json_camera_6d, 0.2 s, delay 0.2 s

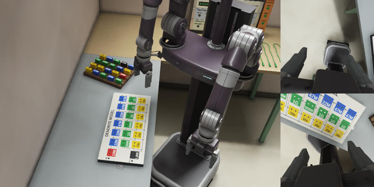R 10 -73 1596, -4 74 68, -52 -60 62, 94. L 238 253 1245, -4 74 68, -80 -43 42, 94. Base. Camera 1270, 4 -74 -67
{"right": {"position": [0.010, -0.073, 1.596], "rotation": [-0.856, 0.323, -0.404, -0.515, -0.596, 0.616], "gripper": 0.094}, "left": {"position": [0.238, 0.253, 1.245], "rotation": [-0.597, 0.523, -0.608, -0.801, -0.428, 0.418], "gripper": 0.094}, "base": [0.000, 0.000, 0.000]}

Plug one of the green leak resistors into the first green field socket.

{"right": {"position": [-0.017, -0.081, 1.609], "rotation": [-0.899, 0.268, -0.346, -0.436, -0.623, 0.649], "gripper": 0.094}, "left": {"position": [0.238, 0.253, 1.245], "rotation": [-0.597, 0.523, -0.608, -0.801, -0.428, 0.418], "gripper": 0.094}, "base": [0.000, 0.000, 0.000]}
